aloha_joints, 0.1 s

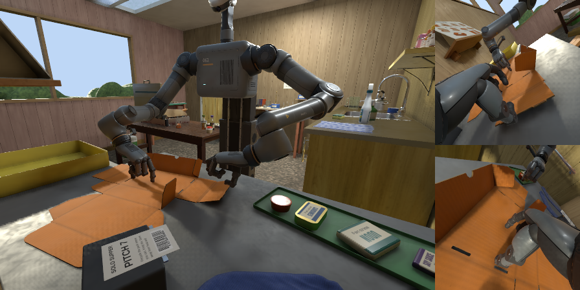R joints 29 24 -31 82 68 -77 -66, 538 -78 18, 1 1 -100, -11 99 0, 46, tips 17 4 123, 28 91 125, 6 44 75, -13 41 66. L joints 6 59 -24 101 115 -54 -78, 466 215 55, 9 -38 -92, -22 89 -39, 26, tips 18 -17 107, 27 -76 109, 6 -44 75, -13 -40 66. Torso joints 722. Base. Camera 964 527 339, -81 -51 -27, -53 85 1
[0.104, 1.032, -0.411, 1.761, 2.016, -0.940, -1.361, 0.27, 0.018, -0.017, 0.107, 0.027, -0.076, 0.109, 0.006, -0.044, 0.075, -0.013, -0.040, 0.066, 0.499, 0.416, -0.547, 1.433, 1.194, -1.351, -1.149, 0.48, 0.017, 0.004, 0.123, 0.028, 0.091, 0.125, 0.006, 0.044, 0.075, -0.013, 0.041, 0.066, 0.722, 0.000, 0.000, 0.000]

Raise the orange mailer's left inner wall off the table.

[0.124, 1.009, -0.449, 1.694, 1.966, -0.950, -1.380, 0.28, 0.018, -0.017, 0.108, 0.027, -0.076, 0.109, 0.006, -0.045, 0.075, -0.013, -0.040, 0.066, 0.498, 0.404, -0.558, 1.381, 1.193, -1.329, -1.185, 0.53, 0.016, 0.003, 0.124, 0.028, 0.094, 0.125, 0.006, 0.044, 0.075, -0.013, 0.041, 0.067, 0.721, 0.000, 0.000, 0.000]
